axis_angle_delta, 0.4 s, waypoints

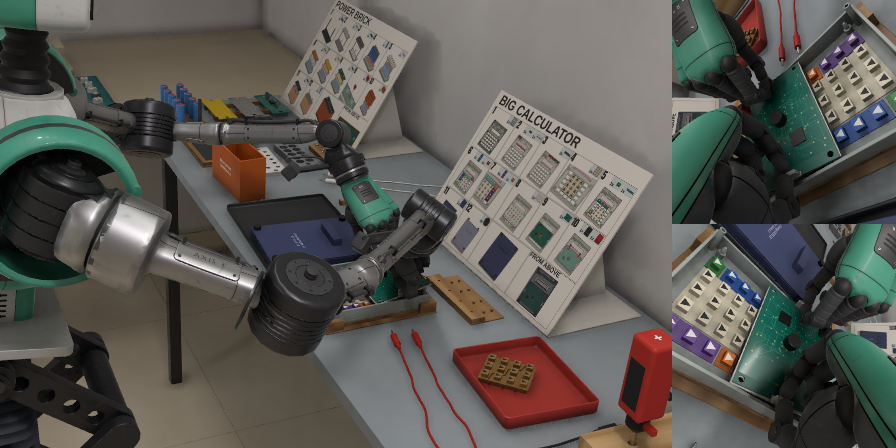R 609 -68 837, 19 -1 -98, 11 99 1, 0, tips 17 38 106, 19 53 107, 7 43 66, -9 40 58, -21 39 53. L 609 60 839, 19 2 -98, -12 99 -1, 0, tips 18 -39 106, 19 -54 108, 7 -44 65, -9 -40 58, -21 -40 53. Base. Camera -77 -1232 1618, 39 81 -44, 91 -41 5

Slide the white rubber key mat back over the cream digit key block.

right position: -0.4 0.0 0.8; rotation: 0.07 0.98 -0.19 1.9; thumb: 0.2 1.1 -0.6; index: 0.3 -1.1 -0.7; middle: 0.0 0.1 -0.3; ring: -0.1 0.2 -0.2; little: 0.0 0.1 -0.2
left position: -0.2 -0.1 0.9; rotation: -0.05 1.00 -0.01 1.9; thumb: 0.1 -0.5 -0.3; index: 0.1 0.6 -0.4; middle: 0.0 -0.1 -0.2; ring: -0.1 -0.2 -0.2; little: 0.0 -0.2 -0.2
base: 0.0 0.0 0.0
